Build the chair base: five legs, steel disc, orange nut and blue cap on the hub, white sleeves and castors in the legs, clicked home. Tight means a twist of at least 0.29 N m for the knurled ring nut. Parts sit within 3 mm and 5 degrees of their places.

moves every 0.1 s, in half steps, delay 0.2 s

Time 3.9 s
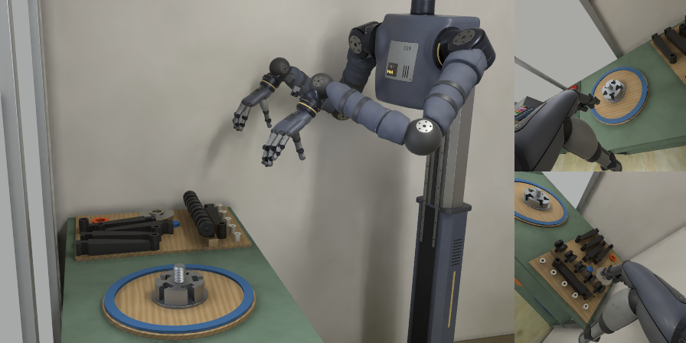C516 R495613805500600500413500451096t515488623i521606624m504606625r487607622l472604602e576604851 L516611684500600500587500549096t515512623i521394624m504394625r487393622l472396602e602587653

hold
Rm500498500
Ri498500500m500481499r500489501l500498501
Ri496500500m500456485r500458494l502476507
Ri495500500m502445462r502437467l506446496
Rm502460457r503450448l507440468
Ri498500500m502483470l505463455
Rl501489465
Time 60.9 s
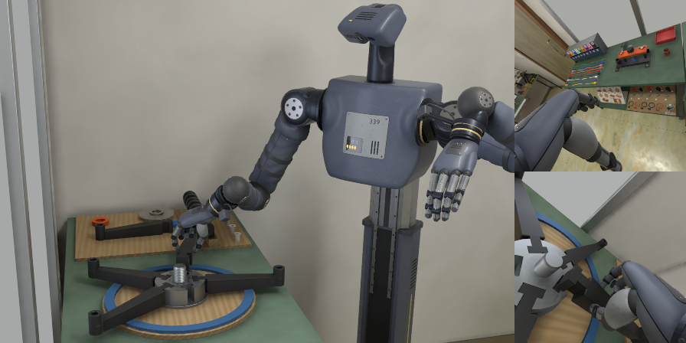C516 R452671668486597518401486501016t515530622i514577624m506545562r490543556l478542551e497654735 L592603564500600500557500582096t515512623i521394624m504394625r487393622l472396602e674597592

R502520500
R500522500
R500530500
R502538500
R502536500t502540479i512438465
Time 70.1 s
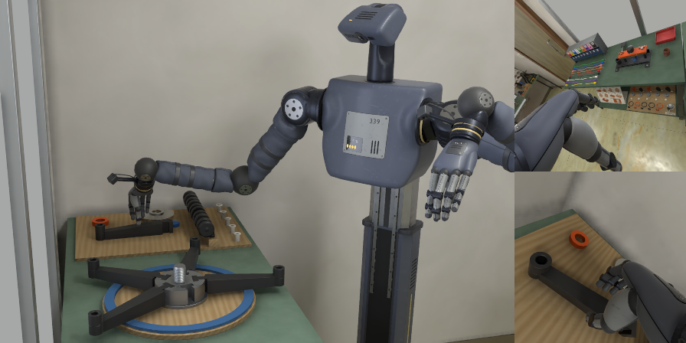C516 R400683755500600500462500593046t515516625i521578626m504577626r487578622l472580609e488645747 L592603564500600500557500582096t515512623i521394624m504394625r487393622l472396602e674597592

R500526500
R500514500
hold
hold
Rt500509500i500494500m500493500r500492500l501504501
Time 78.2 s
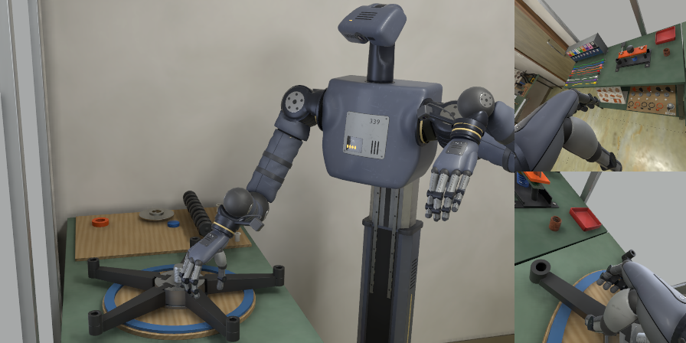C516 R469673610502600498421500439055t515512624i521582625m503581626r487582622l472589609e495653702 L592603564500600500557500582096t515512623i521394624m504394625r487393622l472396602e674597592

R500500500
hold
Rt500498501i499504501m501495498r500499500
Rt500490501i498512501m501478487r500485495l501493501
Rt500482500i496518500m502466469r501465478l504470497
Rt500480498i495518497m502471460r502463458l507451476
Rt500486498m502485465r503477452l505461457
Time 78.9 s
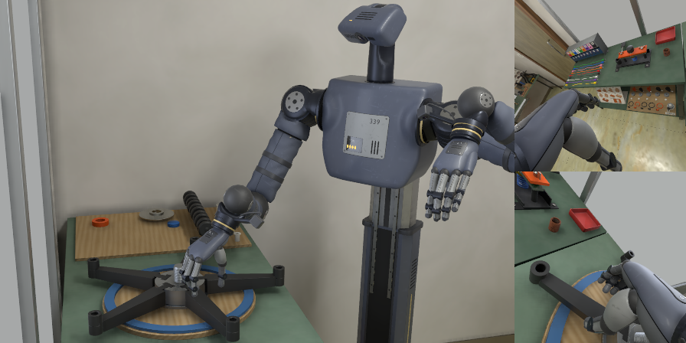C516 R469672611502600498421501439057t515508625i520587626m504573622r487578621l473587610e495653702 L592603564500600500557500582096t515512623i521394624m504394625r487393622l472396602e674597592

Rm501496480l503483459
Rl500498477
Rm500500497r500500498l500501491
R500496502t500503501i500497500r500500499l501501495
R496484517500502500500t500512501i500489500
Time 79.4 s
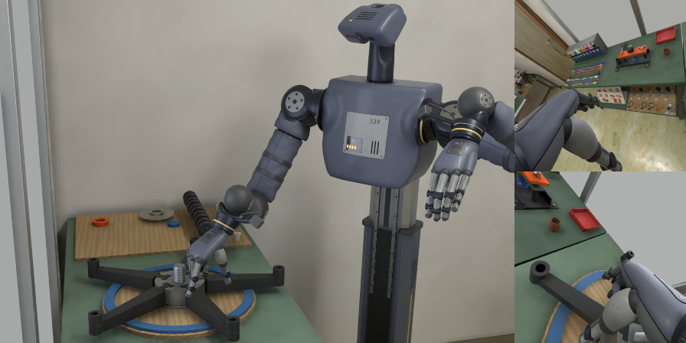C516 R469672611502600498421501439069t515488623i515601625m506543575r490540567l478538563e495653702 L592603564500600500557500582096t515512623i521394624m504394625r487393622l472396602e674597592

R488470540500504500500t500515501
R477472575500508500500t500512499i500494498e482500555
R470480602500512500500t500509493i500492487e484500580
R466488617500514500500t500510487i500490484
R465496621500514500500t501512491i500493495
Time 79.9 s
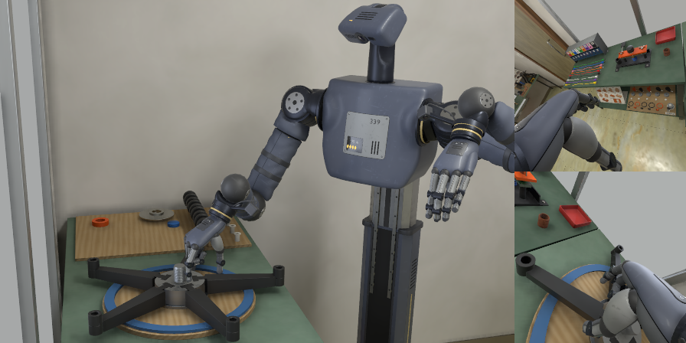C516 R465667622502600498418500443047t515504624i515589625m506543574r490540566l479539560e493653708 L592603564500600500557500582096t515512623i521394624m504394625r487393622l472396602e674597592

R465502621502514500500t501519495i502486498m500500498r500500498l500500498
R465504619502514500500t500501495i500500497m500501500r501500500l500501500
R465508619502514499500t500508495i501491495m500500499r500500499l500500499
R465510619502514499500t502518492i503483492m500500497r500500498l500500498
R465510621500514500500t500499500i500500499m500499500r500500501l500499500
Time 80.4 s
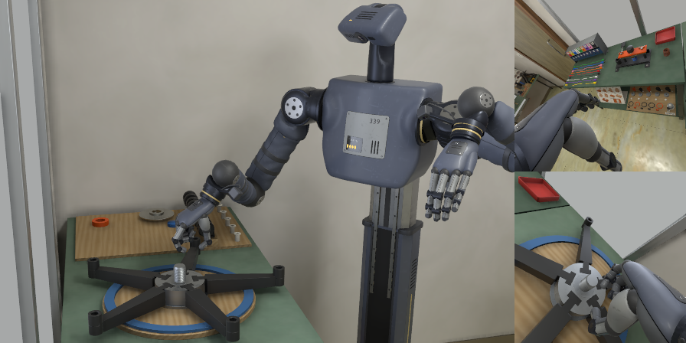C516 R455666655501600498411500454024t516520611i516574612m506544574r490540565l479539559e493652736 L592603564500600500557500582096t515512623i521394624m504394625r487393622l472396602e674597592

R465512621500514502500t500491498i499510498m500500502l500500502
R465512619502514500500t499483501i497517501r500500502l500500502
R465512619502514500500
R464514619502514500500
R465516619502514500500
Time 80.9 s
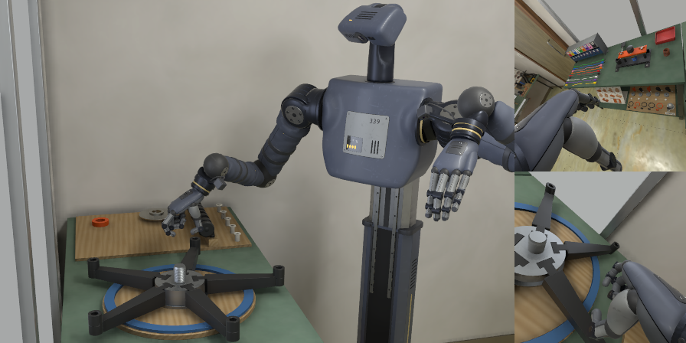C516 R445669687501600498406500466029t516517608i516578609m506544574r490540566l478539560e502644764 L592603564500600500557500582096t515512623i521394624m504394625r487393622l472396602e674597592

R465518619502514500500
R465518619502514500500
R465518619500514500500
R464516619500514502500e533472531
R465518619501514502500
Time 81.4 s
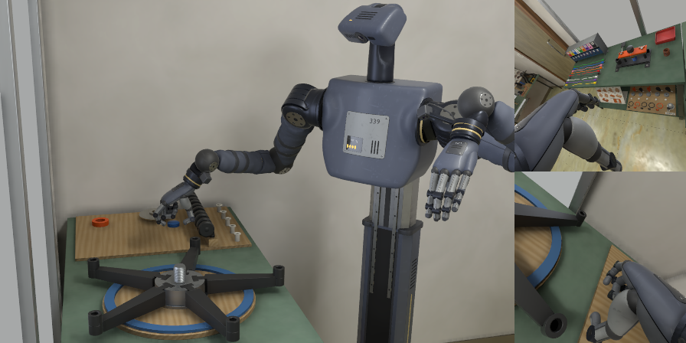C516 R435674720501600498402501479033t516514609i515580609m506544574r490540566l478539560e517636778 L592603564500600500557500582096t515512623i521394624m504394625r487393622l472396602e674597592

R465518619502514500500
R465520619502514500500
R464520619502514500500
R466520617502514500500
R466520617502514500500
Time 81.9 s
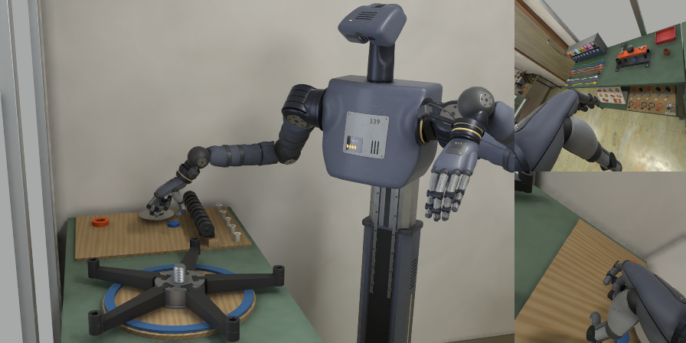C516 R425679753500600499400500492033t516514609i515580609m506544574r490540566l478539560e523629785 L592603564500600500557500582096t515512623i521394624m504394625r487393622l472396602e674597592

R465522619502514500500
R465522619500514500500
R466522615500514502500
R469522606501514502500
R475520582502510500500
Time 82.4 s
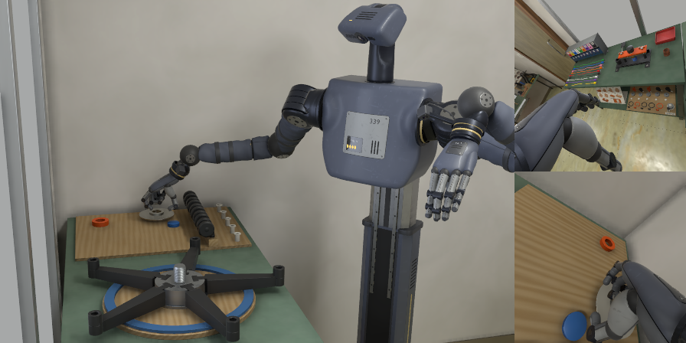C516 R415684782501600499400501503033t516514609i515580609m506544574r490540566l478539560e518625788 L592603564500600500557500582096t515512623i521394624m504394625r487393622l472396602e674597592

R484516556502506500500
R493508529502504500500
hold
R500500500
hold
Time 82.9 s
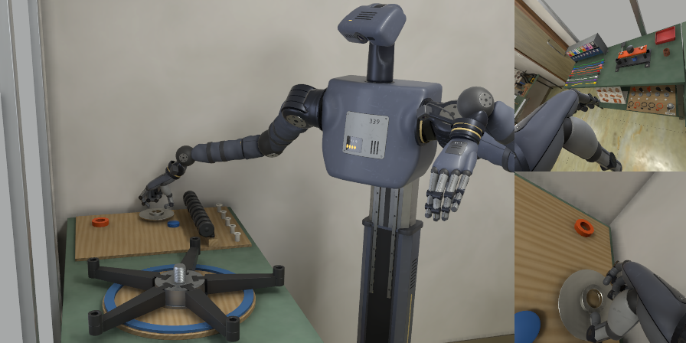C516 R409689801500600499401500511033t516514609i515580609m506544574r490540566l478539560e510624786 L592603564500600500557500582096t515512623i521394624m504394625r487393622l472396602e674597592

R500504500
R498514500
R498526500502500499500
R500528500
R500522498
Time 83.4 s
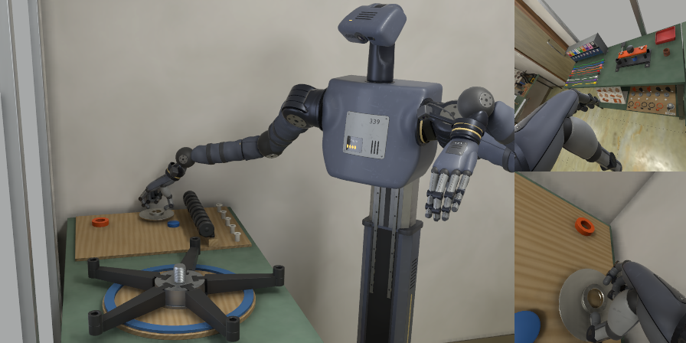C516 R409691801500600500401500512033t516514609i515580609m506544574r490540566l478539560e509624786 L592603564500600500557500582096t515512623i521394624m504394625r487393622l472396602e674597592

R500512498
R502508500i500500501
R502508500500500500500
Ri500499501
R501508502
Rt501505499i501494499
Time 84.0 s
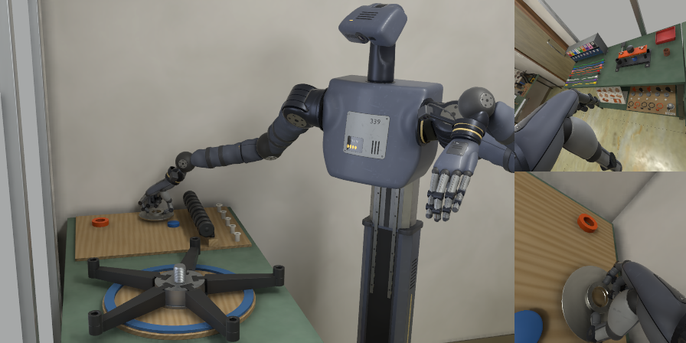C516 R409694801500600501401499511033t515514608i515580609m506544574r490540566l478539560e508626784 L592603564500600500557500582096t515512623i521394624m504394625r487393622l472396602e674597592

Rt501505498
Rt501502499i500501500
R502506500t500506500i500495499m500500499r500500499l501500499
Rt501513498i502487497m500500497r500500497l501500497
Rt501520496i503480494
R503498497m500500497r500500497l501500497
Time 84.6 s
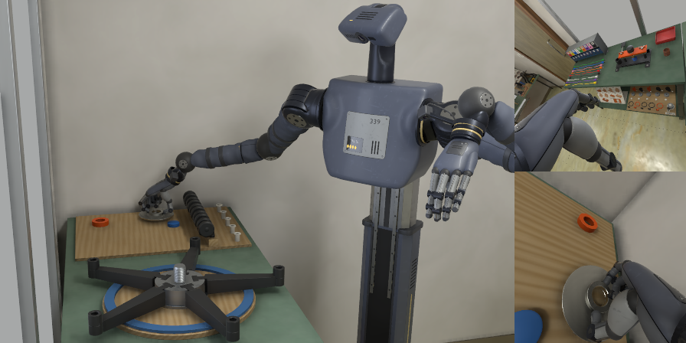C516 R409694801499600501401499511029t516517607i516578608m506544574r490540565l479539559e508626784 L592603564500600500557500582096t515512623i521394624m504394625r487393622l472396602e674597592

R505482487500496500500t502521493i504479491m500500497r500500497l501501497
R508466461500490500500m500500497r500500497
R516460421500482500500t502521492m500500497r500500497l500500498
R524460390500476500500i503479491m500500497r500500497l500500498e536492513
R529466377500472500500e532494510
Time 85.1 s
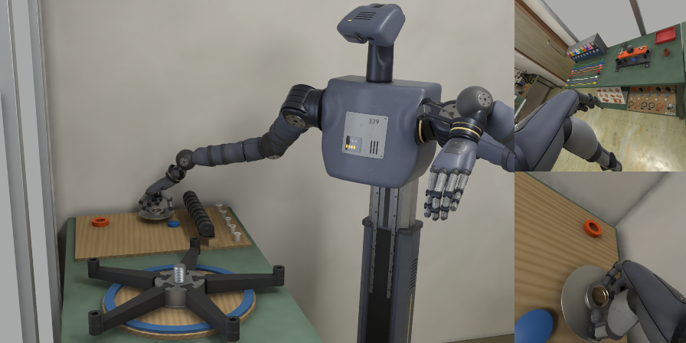C516 R410691797500600501400500508027t516518608i516577608m506544569r490540561l479540555e511625786 L591603565500600500557500582096t515512623i521394624m504394625r487393622l472396602e674597592

R528470373498472500500m500500497r500501498l500501498e524498504
R528474373498472500500e514502502
R528474373498470500500e504502499
R528474373498470500500m500501498r499501499l500501499e497502497
R527472371498470501500e487504495
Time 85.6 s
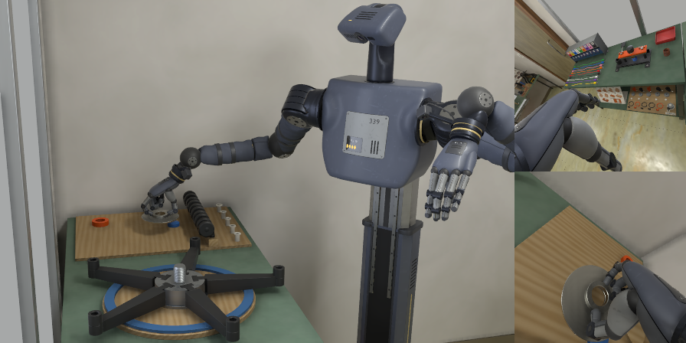C516 R419683762500600501402500481027t517518608i516577608m506544565r491541557l479541552e519625788 L592603564500600500557500582096t515512623i521394624m504394625r487393622l472396602e674597592

R528474373500470500500e477504494
R528476373500472500500r500502499e468506490
R526476373498472500500e460506486
R528478373498470500500e451506483
R528478373498470500500e443506479
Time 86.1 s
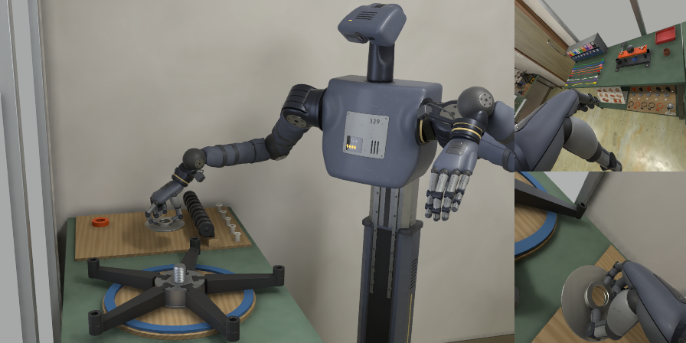C516 R427677728499600501411500455028t517518608i516577608m506545563r490542556l478541551e514626786 L592603564500600500557500582096t515512623i521394624m504394625r487393622l472396602e674597592

R528478373498472500500e437506472
R528478375498472500500
R528480375498472500500
R528482373500470500500
R528482373500470500500
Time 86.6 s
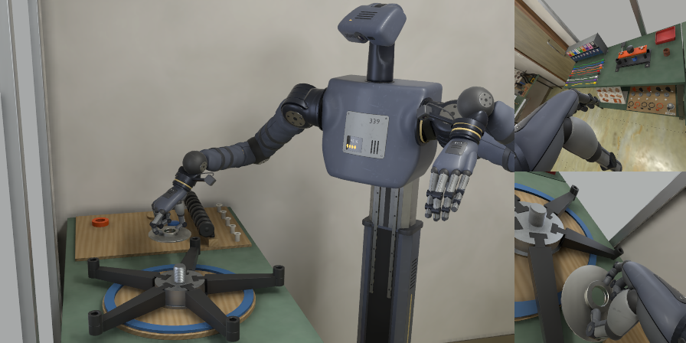C516 R434672696500600500425500434028t517518608i516577608m506545563r490543556l478541551e498628778 L592603564500600500557500582096t515512623i521394624m504394625r487393622l472396602e674597592

R528484373498472500500
R528488375498472500500
R527492377498472500500
R524498390498474500500
R519508418496482499500
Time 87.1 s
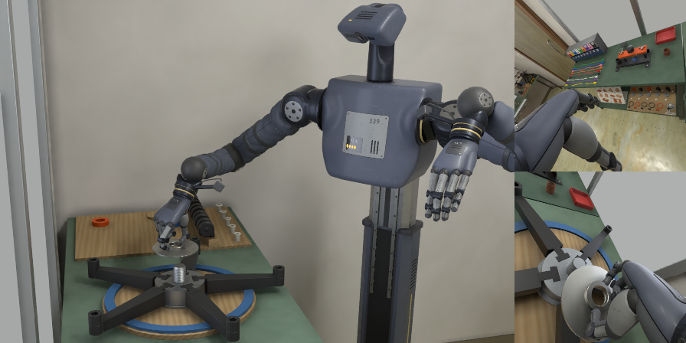C516 R443669662499600501445500416028t517518608i516577608m506545563r490543556l478541551e478630759 L592603564500600500557500582096t515512623i521394624m504394625r487393622l472396602e674597592

R513512450496488499500
R506506477
Rt499520492
hold
hold
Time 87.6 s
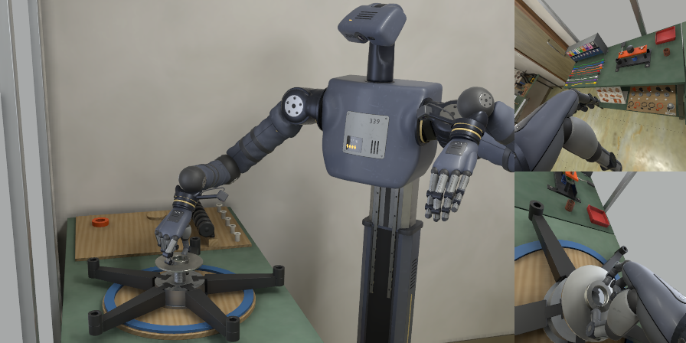C516 R447671643500600500459500409028t517518608i516577608m506545563r490543556l478541551e474635743 L592603564500600500557500582096t515512623i521394624m504394625r487393622l472396602e674597592

R501506502
R503514503500500498500
R503518503
R501520502499500498500
R500518502496500493500
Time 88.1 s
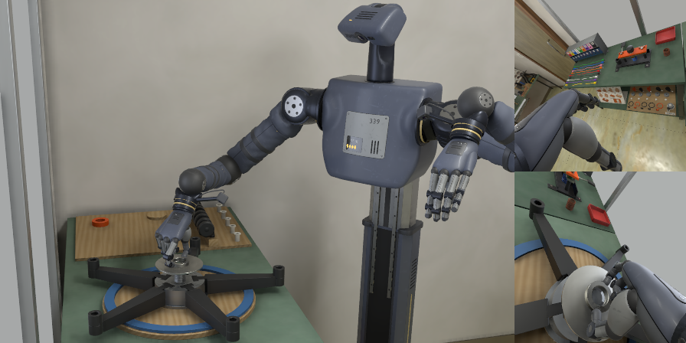C516 R447673644501600500458500409028t516519608i516577608m506545563r490543556l478541551e475636743 L592603564500600500557500582096t515512623i521394624m504394625r487393622l472396602e674597592

R500514500493500486500
R498510501491500479500
R498508501488500476500
R498508501488500476500e508508502
R500508502489500477500e509510498
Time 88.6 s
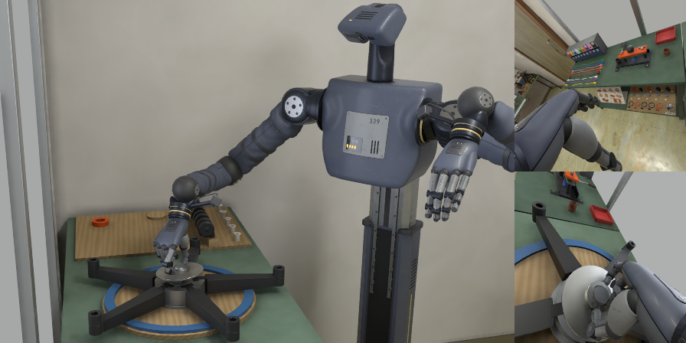C516 R448678644511599495459500409028t516519608i516578608m506545563r490543556l478541551e476637744 L592603564500600500557500582096t515512623i521394624m504394625r487393622l472396602e674597592

R500512502492500483500e506506500
R500516502
R500520502
R500520500
R502516500
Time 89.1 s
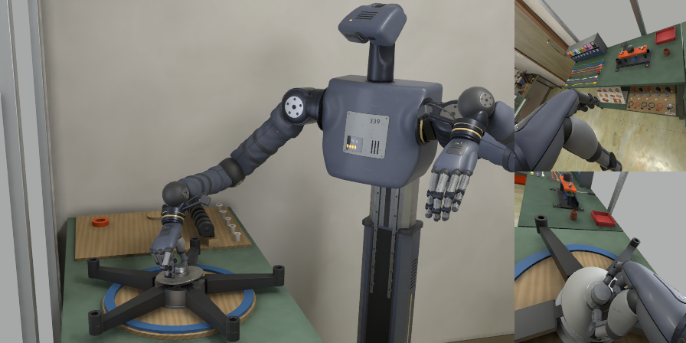C516 R448681644527595487459499409028t516519608i516578608m506545562r490543556l478541551e477638744 L592603564500600500557500582096t515512623i521394624m504394625r487393622l472396602e674597592

R500508500500500498500
hold
hold
R502502500t500515495i503483495
Rt500505499i501494499
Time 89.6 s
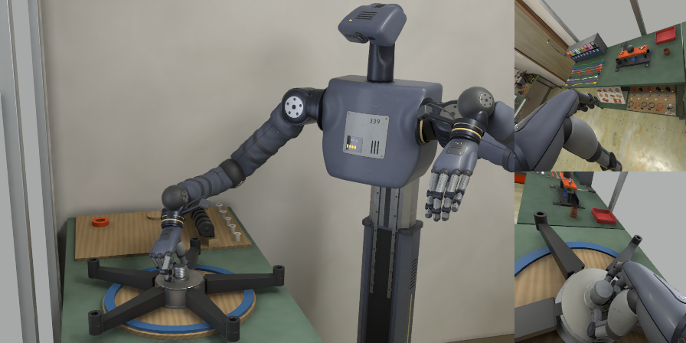C516 R448683644528595488459500409028t516519607i516578608m506545562r490543556l478541551e478639744 L592603564500600500557500582096t515512623i521394624m504394625r487393622l472396602e674597592

Rt500499500i500500501
Rt499498501i499502504
Rt499498501
hold
R502504500i500502503
R502490500i499502503
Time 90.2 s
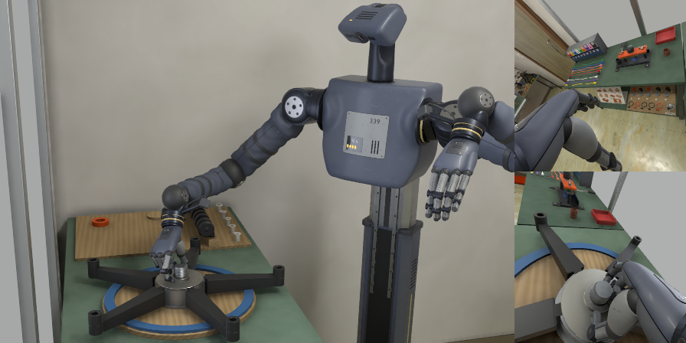C516 R448682644527595487459499409031t515516608i516579611m506545563r490543556l478541551e478639744 L592603564500600500557500582096t515512623i521394624m504394625r487393622l472396602e674597592

R502472500
R500454500
R500442500t500498502i500499498m500499502r500499502l500499501
R500448500i500499497m500499506r500497503l501497503
R500460500t500498501r500499505l500498505
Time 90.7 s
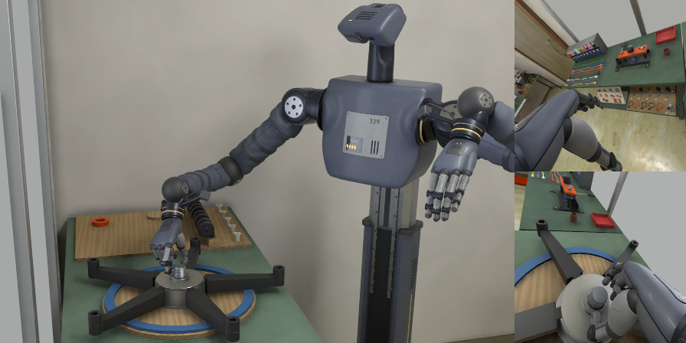C516 R448677644528595487459500409033t515516608i515581614m506545563r490543556l478541551e476637745 L592603564500600500557500582096t515512623i521394624m504394625r487393622l472396602e674597592

R500478500m500500506r500499504
Rt500500499i500500499m500500506l500500502
Rr500500502l501500502
Rr500500502
Rm500500501r500499504l501500502
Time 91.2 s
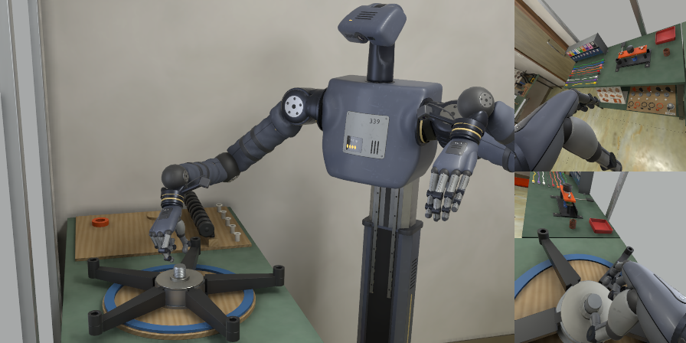C516 R448668644528595488459500409033t515514610i515580610m506544572r490541562l478539556e474634745 L592603564500600500557500582096t515512623i521394624m504394625r487393622l472396602e674597592

Rt501498504i500503505m500500505r500499504l500500502
Rt503492510i501512512m499502521r500497513l501498507
Rt501483513i503520513m498522541r498512541l500501527
Rt500479509i504517508m498555544r496545554l497524546
Rt498483504i505512502m499553528r497562541l492559538
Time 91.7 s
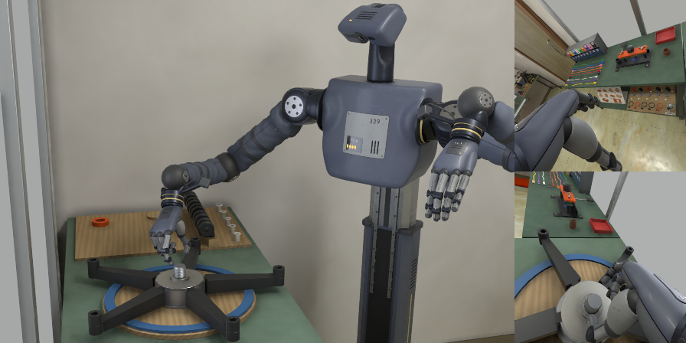C516 R448668644528595488459500409044t517508617i515589620m506544589r490538574l479537563e474634745 L592603564500600500557500582096t515512623i521394624m504394625r487393622l472396602e674597592

Rt500492501m500536509r499549514l493562515
Rt499497500m500517500r501526500
Rm500508499r501512498l500515494
Rl500505497
R499498504500502500500t500505501i500492501m500497499r500498499l500497502
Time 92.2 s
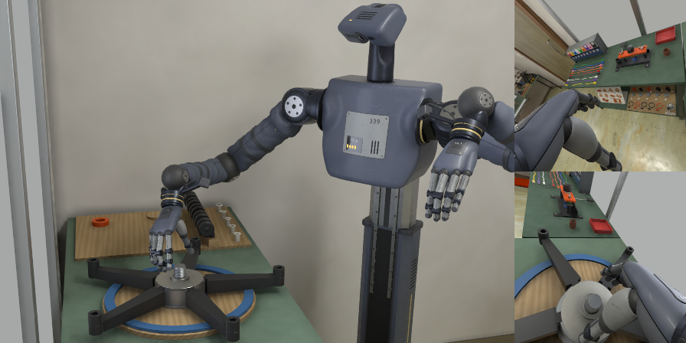C516 R448668644528595488459500409096t516488623i521606624m504604626r487602623l472601604e474634745 L592603564500600500557500582096t515512623i521394624m504394625r487393622l472396602e674597592

R489494520501512502500t500513501i500484501m500488500r500489499l500490505
R477488540503522505500t500514501m500488500r500489500l500490505
R465486565504534507500t499506500i500495500m500489500r500490500l500497502
R453486585504546507500t500504500i500499500m500495500l500498501
R447486596506550508500t500504500i500498500m500499500e532486562
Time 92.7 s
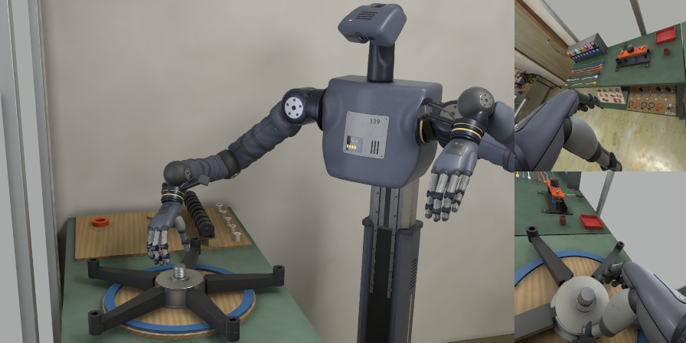C516 R444667649524596486448500414076t515501624i521591625m504594625r488595622l472594608e474633749 L592603564500600500557500582096t515512623i521394624m504394625r487393622l472396602e674597592

R441486601509550506500t500511500i500494500m500499500e534494552
R438486604509550506500t499500500i501500500
R438488606509550506500t500497500i500502500
R437488608509548504500
R435488607510546502500
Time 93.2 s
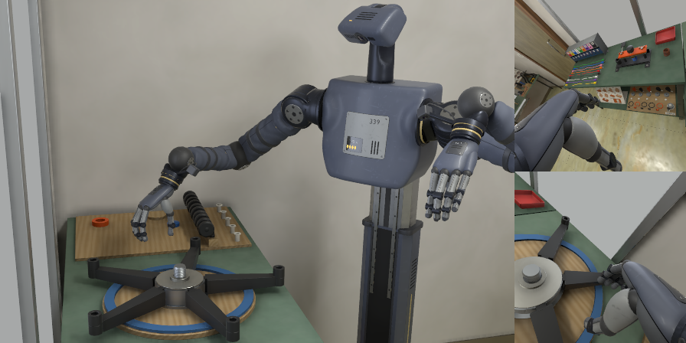C516 R428663676510598484415499447068t515507625i521588625m504591625r488591622l472593608e482630765 L592603564500600500557500582096t515512623i521394624m504394625r487393622l472396602e674597592

R435490607510542502500
R435490607510540501500
R435490609510538501500
R435490609510534501500
R435490607508532500500e494482509
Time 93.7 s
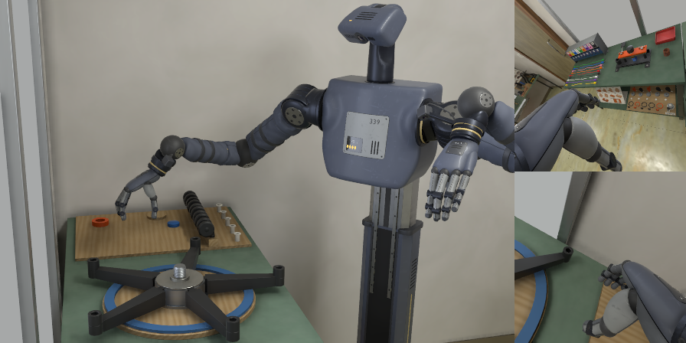C516 R410659705502599489401500485072t515504624i521590625m504590625r488591622l472593608e488629771 L592603564500600500557500582096t515512623i521394624m504394625r487393622l472396602e674597592

R435490607506530500500e488478507
R435490607506526500500e484480504
R435492607506524500500e479478501
R435492607506522500500e475474500
R435490607506520500500e472470497
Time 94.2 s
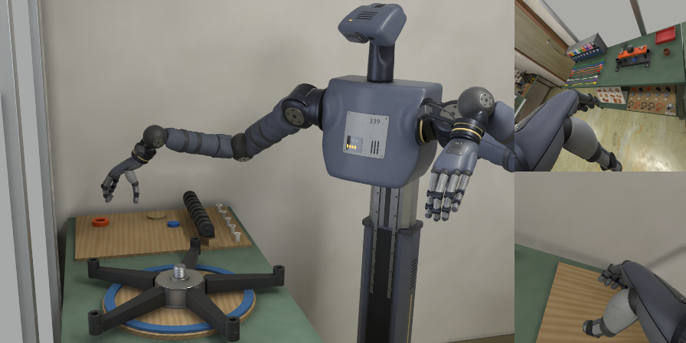C516 R393657731500600495401500511072t515504624i521590625m504590625r488591622l472593608e486624773 L592603564500600500557500582096t515512623i521394624m504394625r487393622l472396602e674597592

R435490607504516501500e467468494
R435492607504514501500e461462490
R436494605504510501500
R438496598502508500500
R451500578502506500500
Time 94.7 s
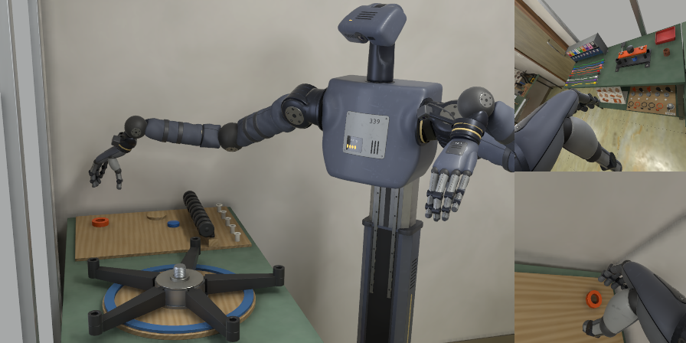C516 R373654763500600498404501529072t515504624i521590625m504590625r488591622l472593608e477616771 L592603564500600500557500582096t515512623i521394624m504394625r487393622l472396602e674597592

R467500556
R484500529
hold
hold
hold
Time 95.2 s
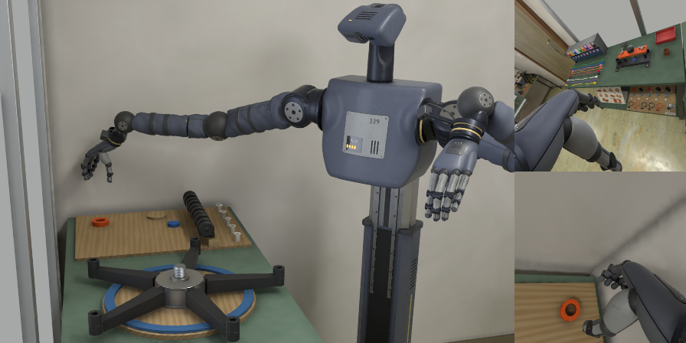C516 R364654779500600499405501532072t515504624i521590625m504590625r488591622l472593608e467605765 L592603564500600500557500582096t515512623i521394624m504394625r487393622l472396602e674597592

hold
R500508500e500506502 L500508500e500508500
R500522500e500518502 L500522500e500522500
R500536500e500534500 L500536500e500534500
R500546500e499544498 L500546498e503540503
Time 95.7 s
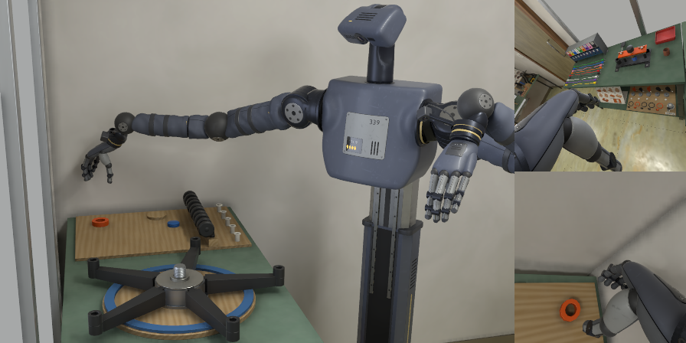C516 R364656779500600499405500532072t515504624i521590625m504590625r488591622l472593608e467606765 L592605564500600500557500582096t515512623i521394624m504394625r487393622l472396602e674598592

R500550500e499544498 L500550498e505542503
R500548500e499542498 L500546500e505540503
R500538500e500540500 L501540502e502538500
R500538500e500540500 L502540500e500542500
R500538500e500540500 L500540500e498542500
